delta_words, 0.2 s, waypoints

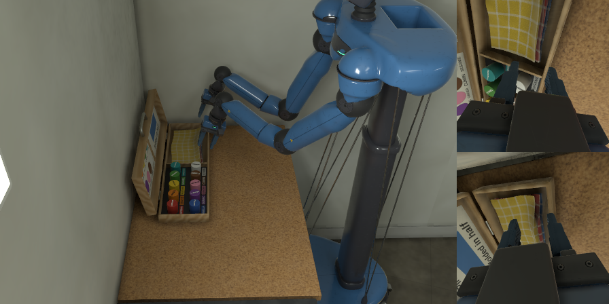R -97 1225 1903, -35 94 -1, 94 35 3, 44. L -89 1225 1684, -35 94 -1, 94 35 3, 44. Base. Camera 2154, 0 60 80, 100 -1 0

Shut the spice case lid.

R right 2 up 2 tipaway 0 L right 1 up 2 tipaway 0 B500500500
